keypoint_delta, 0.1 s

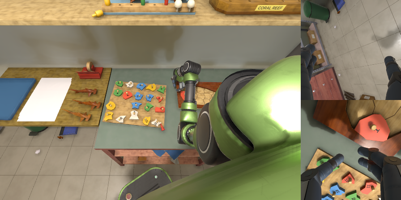R 184 733 605, 1 100 0, 56 -1 -83, 26, tips 0 -22 146, 12 21 146, -12 21 147. L -529 817 -216, -43 80 43, 68 60 -42, 126, tips 0 75 145, 12 -74 147, -12 -74 147. Base. Head -32 56. Camera 819, 0 83 56, 100 0 0

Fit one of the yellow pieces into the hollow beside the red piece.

R424498525495500492500500508t500500500i500500500m500500500 L500500500 B500500500
